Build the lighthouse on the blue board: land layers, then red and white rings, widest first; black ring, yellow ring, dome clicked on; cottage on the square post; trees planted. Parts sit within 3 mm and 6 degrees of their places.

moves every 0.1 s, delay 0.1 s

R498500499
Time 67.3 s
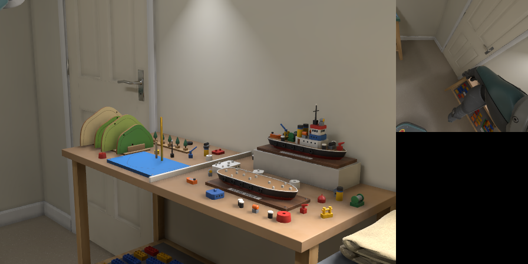C512 R286516640500600500530500595096t515488623i521606624m504606625r487607622l472604602e361468613

hold
Ri501500500r500489501l500498501
Ri502500500m501500500r500458494l502476507
Ri502500500m502500500r502437467l506446496
Rm502500500r503450448l507439468
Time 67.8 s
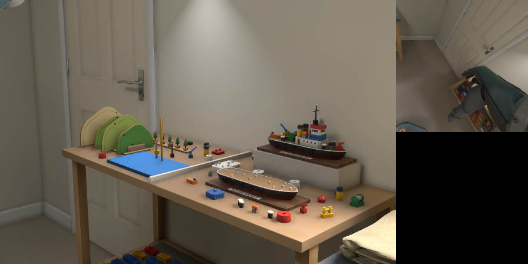C512 R286516640500600500530500595096t515488623i523605624m505606625r487576620l473589608e361468613

Rl505462455
Rl501489465
Rl500500486
Ri500498501r500501495l500501494
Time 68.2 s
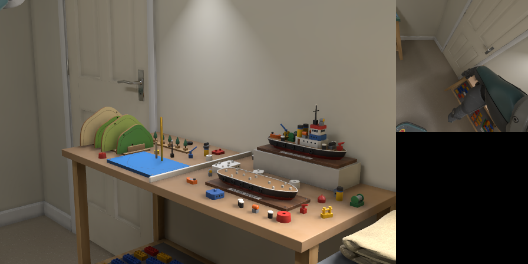C512 R286516640500600500530500595096t515488623i523606624m506606625r490539571l478538564e361468613

R499499499t500506501i500491501m500494500
R499498499t500511501i500486501m500488500e501494496
Rt500512501i501488500m500488500e500492495
Rt500513500i501490500m500488500
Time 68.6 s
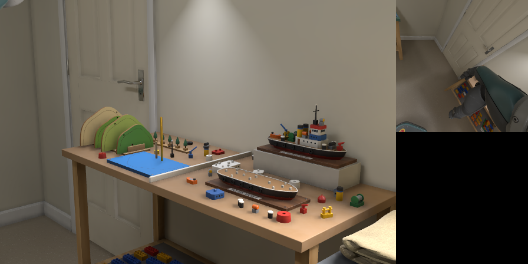C512 R286516640500600500530500595085t515496624i523593626m506598625r490540566l478539560e361467612

Rt500512500i500489500m500488500
Rt500513500i500489500m500488500
Rt500513500i500489500m500488500
Rt500511500i500490500m500488500
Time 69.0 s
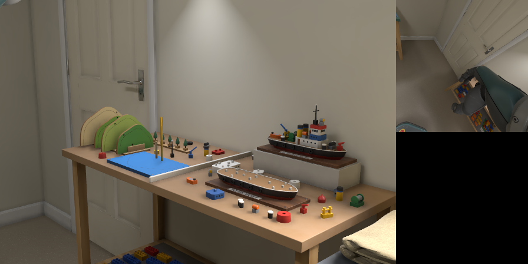C512 R286516640500600500530500595055t515511624i524580626m506583625r490540566l478539560e361466612

R498499499t500509500i500494500m500495500
R497499499t500502500i500496500m500495500
Rt500502500m500497500
Rt500503499i500496499m500497499r500500499l500500499
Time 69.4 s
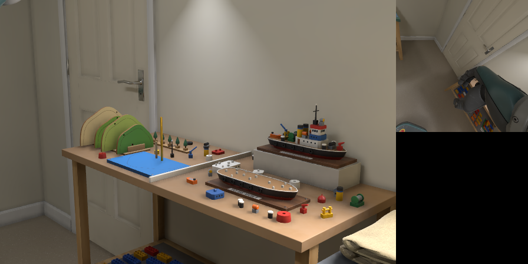C512 R285515640500600500530500595037t515520624i524572626m506573625r490540566l478539560e361466612

Rt501515497i499492498m500493498r500500497l501501498
Rt500503500i500499500m500498500r500500499l501500500
Rt500497501i500503501m500501501r500500501l500500501
Rl500500501 B505501497
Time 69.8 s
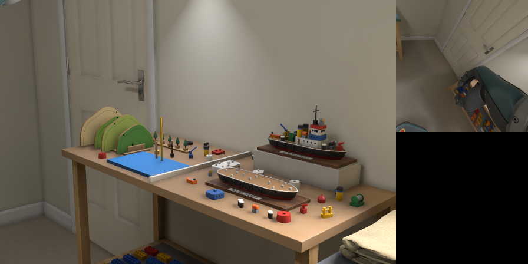C512 R285515640500600500530500595025t515528623i523568625m506569625r490540565l479539559e361466612

B512503491
Ri500501500 B522506485
R499501502 B530508480
B537510475
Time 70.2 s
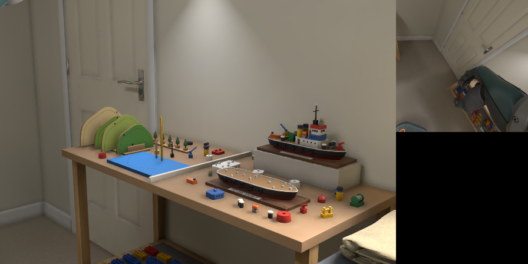C512 R288515646500600500533500594034t515523624i524571626m506571625r490540566l479539560e362466614

B542511470
B547512467
B551513465
B554513463
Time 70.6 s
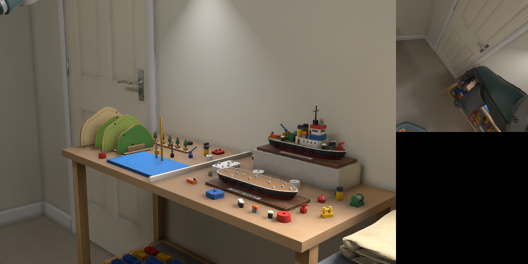C512 R298515664500600500541500591034t515522624i524571626m506571625r490540566l479539560e369466625

B554513462
B554513463
B552513464
B549512466
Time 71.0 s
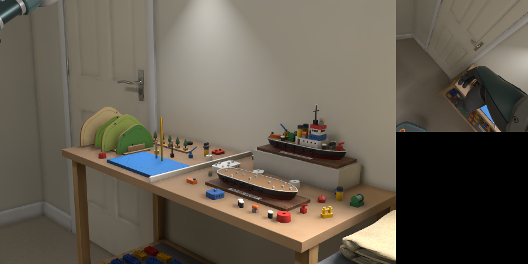C512 R313515685500600500550500586034t515522624i524571626m506571625r490540566l479539560e379466638

B544511469
B538510473
B531508478
B523506483
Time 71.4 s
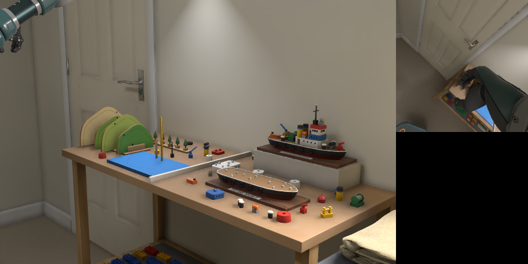C512 R327515700500600500558500582034t515522624i524571626m506571625r490540566l479539560e389465648

B515504489
B507502495
hold
hold
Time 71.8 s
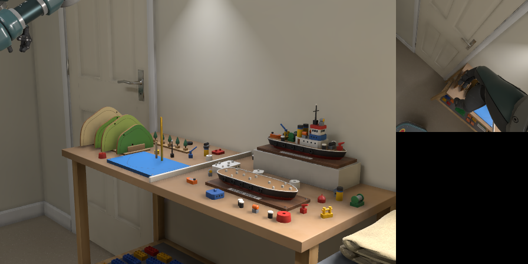C512 R331515704500600500560500580034t515522624i524571626m506571625r490540566l479539560e393465652

hold
hold
hold
hold
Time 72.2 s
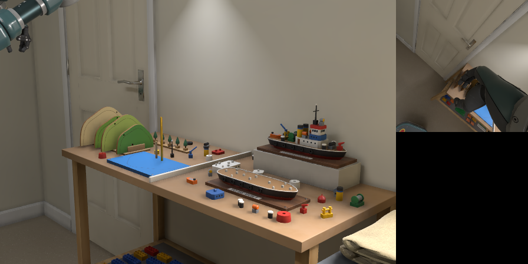C512 R331515704500600500560500580034t515522624i524571626m506571625r490540566l479539560e393466652

hold
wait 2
R498500501500499500500
R498499503499498500500
R499499505497496501500
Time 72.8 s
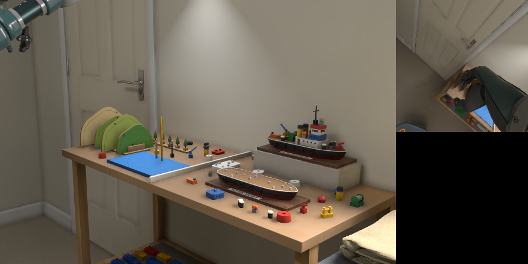C512 R331515704500600500560500580034t515522624i524571626m506571625r490540566l479539560e393466652

R499498507496493501500e505510503
R500498509496491502500e507514504
R501498512496489502500e508516504
R502498515495487503500e508518504
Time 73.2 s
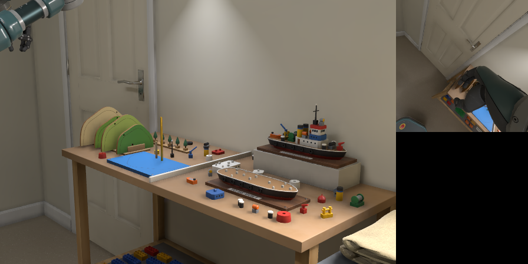C512 R331515707498600495552505585034t515522624i524571626m506571625r490540566l479539560e394469653

R504497517495486503500e508520504
R507497518495484503500e509523504
R510498520496483503500e510525504
R514500522497481503500e510527503
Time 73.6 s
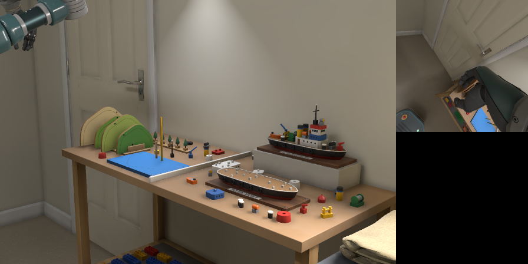C512 R333513713496599487534514593034t515522624i524571626m506571625r490540566l479539560e397477655

R518502523498480503500e510528502
R522505524499480503500e510532502
R527508525500480503500e509533502
R531512525501480503500e508535501
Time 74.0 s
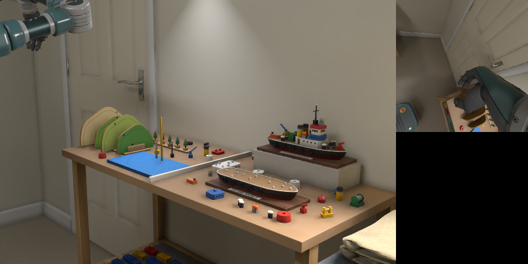C512 R341514723496598482506518598034t515522624i524571626m506571625r490540566l479539560e401488656

R534515524502480503500e508534498
R537519523503480502500e506534498
R540523521505481501500e505533498
R542528519506482500500
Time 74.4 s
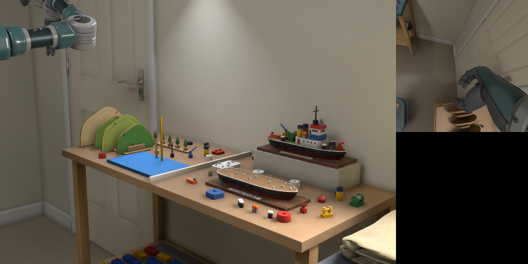C512 R355520734496598483477516596034t515522624i524571626m506571625r490540566l479539560e404502656

R543532516506484500500e504533494
R543535513506485499500e502533495
R541538510506486499500e501532494
R540539507506487498500e501528493
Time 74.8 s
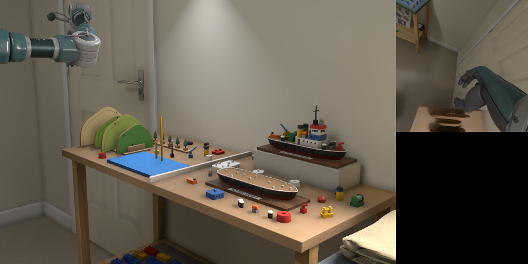C512 R374532742499600490455508589034t515522624i524571626m506571625r490540566l479539560e406516654

R538539504506489497500e500526493
R534538502505490497500
R530537500505491497500
R527534498504492497500
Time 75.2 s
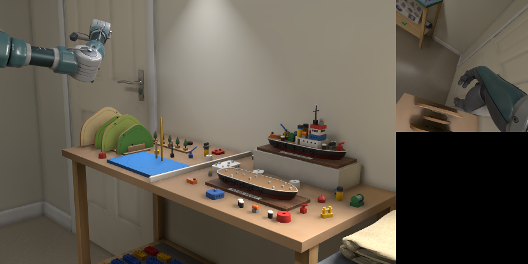C512 R390549745502600498441503581034t515522624i524571626m506571625r490540566l479539560e406526651

R523530496504494497500e499517494
R518525496503495498500e498514497
R514521496502496498500e498511497
R510515497502497498500e499507498
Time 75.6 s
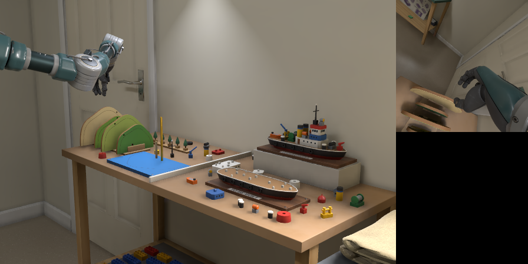C512 R401562744505600504434500575034t515522624i524571626m506571625r490540566l479539560e406533648

R505509498501498499500e498505500
hold
hold
hold
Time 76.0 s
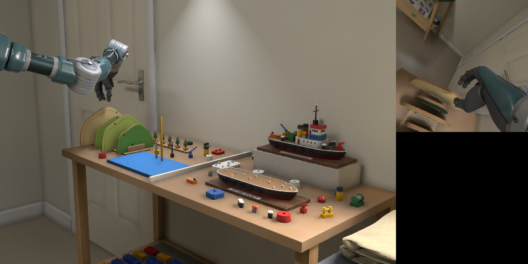C512 R404566743506600506431500573034t515522624i524571626m506571625r490540566l479539560e406535647

hold
R499503499
R499507499
R499509499
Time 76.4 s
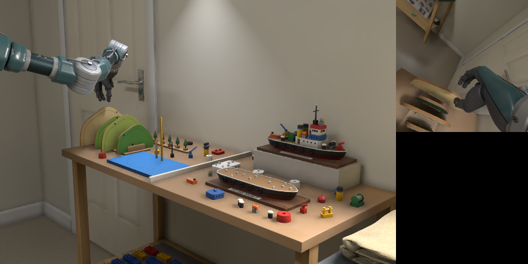C512 R404567743506600506431500573034t515522624i524571626m506571625r490540566l479539560e406536647

R499508500
hold
hold
hold
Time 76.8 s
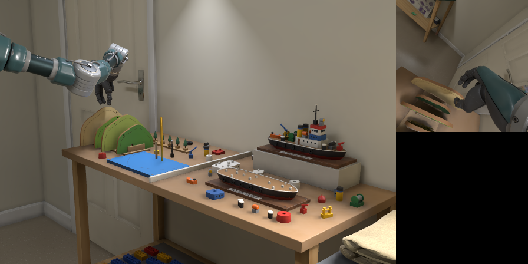C512 R405570744506600506431500573034t515522624i524571626m506571625r490540566l479539560e406537647

hold
hold
hold
R499499499
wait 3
R498508500t500505500i500494500m500495500
R498516500500501499500
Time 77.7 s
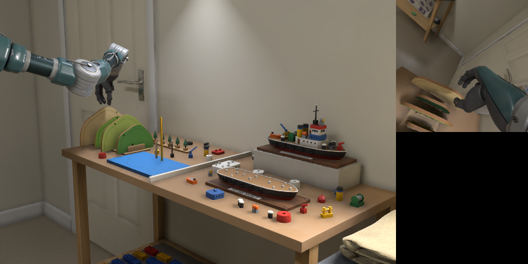C512 R405570743506600506431500573034t515523624i524571626m506571625r490540566l479539560e406537647

R498520500t500505500i500494500m500495500
R499516500t500505500i500494500m500495500
R499509500t500504500i500494500m500495500
Rt500504500i500494500m500495500
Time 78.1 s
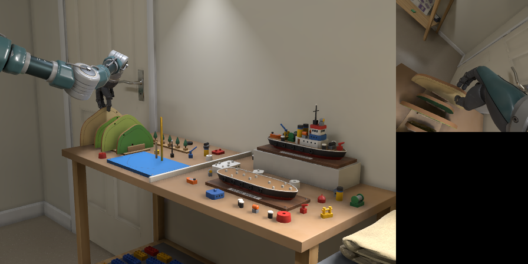C512 R405577744507600506432500573019t515529624i524563626m506564625r490540566l479539560e405540646

R498500499t500504500i500494500m500495500
Rt500504500i500494500m500495500
Rt500505500i500494500m500495500
Rt499505500i500494500m500495500
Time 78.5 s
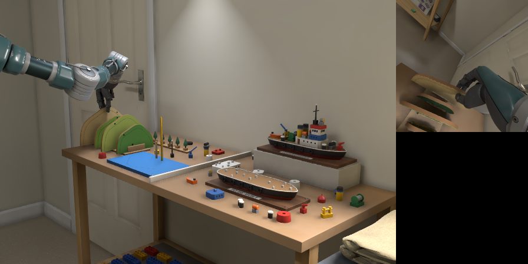C512 R405578744507600506432500573008t516534625i524556626m506558626r490540566l479539560e404541646

Rt499500500i500498499m500495500
Rt501510497i498492497m500496498
Rt504532486i495483492m499487492r500500497l500500498
Rt507549470i494477487m498480486
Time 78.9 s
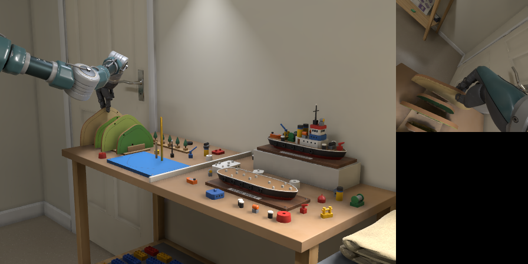C512 R405578744507600506432500573004t515533625i523551626m506553625r490540566l479539560e404540646

R498499500t509553463i494474485m498479486r500500497l501500497
Rt510553463i494472484m498478486r500500497
Rr500500497l501501497
Rt509551464m497477485r500500497
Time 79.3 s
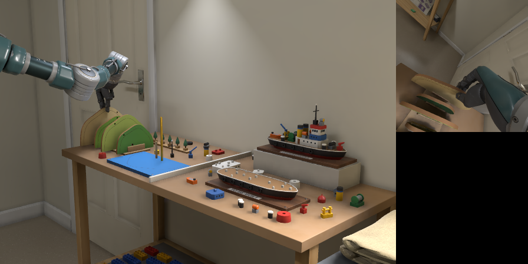C512 R405578744507600506432500573001t515536624i524552626m507552624r490540562l479539556e404541646

R499494499r500500497l500500498
R499485499l500500498
R499470500r500501497l500500498
R499455500
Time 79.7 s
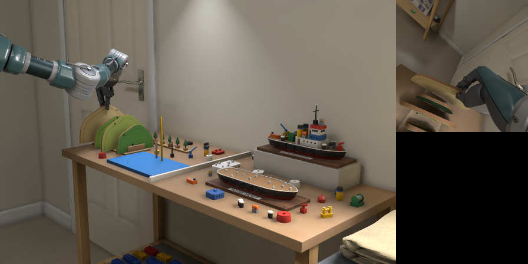C512 R405574744507600506432500573001t516536624i524552626m507552625r491540559l479540553e405540646

R499445500l500501498
R498442500
R501443496499498498500m497476484r499501499e505467507
R505446490499495494500
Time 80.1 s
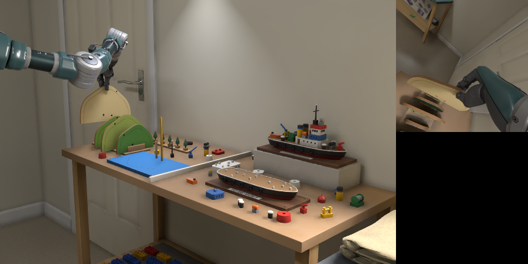C512 R405552743507600506432500573001t515537624i525552626m507553625r491541557l479541551e407531648

R511458482499493489500
R514475476499491486500
R517490473498489485500
R518497472498488484500
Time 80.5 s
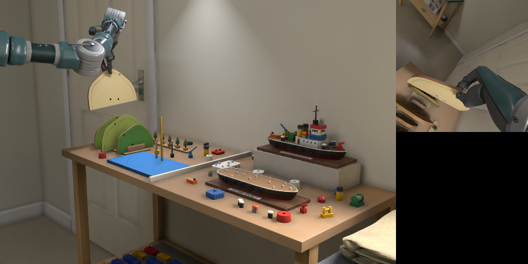C512 R411538736523597507425513565001t515537624i525552626m507553625r490542556l478541551e411520647

R517499472498489484500
R517500472498489484500
R516500472498489484500
R517500472498489484500
